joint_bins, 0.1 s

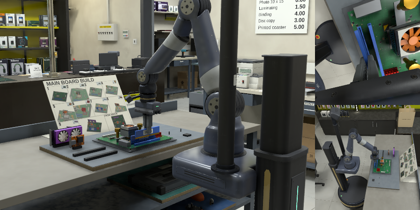R joints -9 26 109 0 45 98, 403 54 86, 0 0 -100, 100 1 0, 6. Torso joints 533. Base. Camera -766 1138 469, 71 -69 -17, -70 -72 0

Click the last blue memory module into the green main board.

128 129 128 128 127 128 0 128 128 128 128
